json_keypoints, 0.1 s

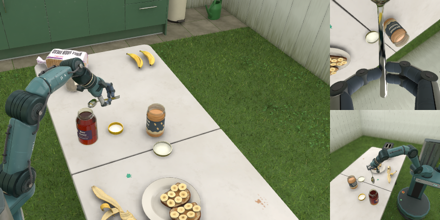R 368 -513 1054, 2 -61 -79, 79 -47 39, 4, tips 0 -12 109, 10 7 109, -10 7 109. Camera -642 -191 1901, 66 -37 -65, -44 -90 7
{"arm": {"points": [365.7, -439.5, 1149.1, 358.9, -507.2, 1049.6, 377.9, -518.6, 1058.9], "thumb": [0.0, -11.8, 108.6], "index": [9.7, 6.7, 109.0], "middle": [-9.7, 6.5, 108.7]}}

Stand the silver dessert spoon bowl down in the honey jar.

{"arm": {"points": [396.0, -416.7, 1158.6, 389.2, -498.8, 1070.8, 406.9, -505.1, 1077.5], "thumb": [0.0, -7.8, 106.0], "index": [9.7, 4.6, 108.1], "middle": [-9.7, 4.6, 108.5]}}
